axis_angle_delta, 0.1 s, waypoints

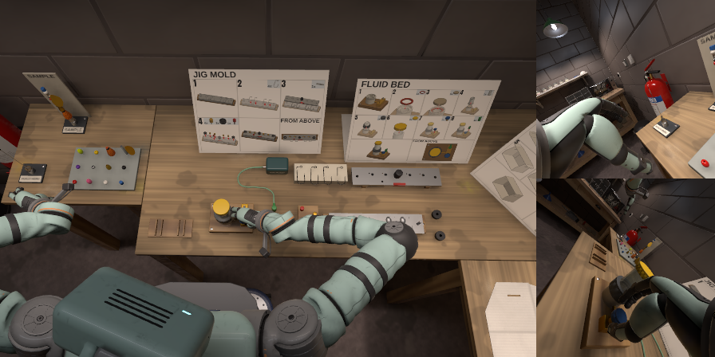R 354 -101 71, 11 17 -98, 51 84 20, 34, tips 13 16 104, 20 63 106, 6 63 105. L 388 474 186, 42 27 -87, -14 -93 -35, 72, tips 13 3 105, 19 -82 106, 5 -82 105. Base. Camera 43 -186 1187, 38 1 -93, 1 -100 0

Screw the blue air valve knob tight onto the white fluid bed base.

right position: 0.8 -0.2 0.2; rotation: 0.02 0.01 1.00 46.3; gripper: 3.5; thumb: 0.0 0.0 0.0; index: 0.0 0.0 0.0; middle: 0.0 0.1 0.0
left position: 0.1 0.0 0.0; thumb: 0.0 0.0 0.0; index: 0.0 -0.1 0.0; middle: 0.0 0.0 0.0
base: 0.0 -0.1 0.0
